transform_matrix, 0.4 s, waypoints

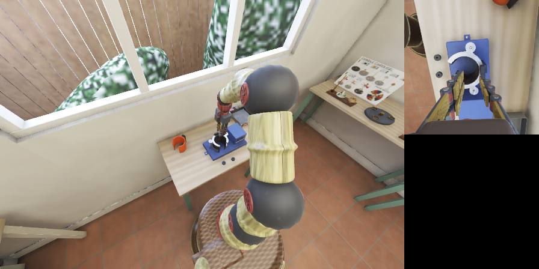R 529 -166 190, 0 -1 -100, 100 8 0, 34. Camera 47 162 923, 55 -23 -80, -38 -93 0
matrix: -0.076 0.997 -0.002 0.529 0.997 0.076 -0.013 -0.166 -0.013 -0.003 -1.000 0.190; gripper: 0.034

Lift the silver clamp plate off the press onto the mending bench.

matrix: -0.117 0.993 0.007 0.556 0.993 0.117 -0.005 -0.155 -0.005 0.007 -1.000 0.166
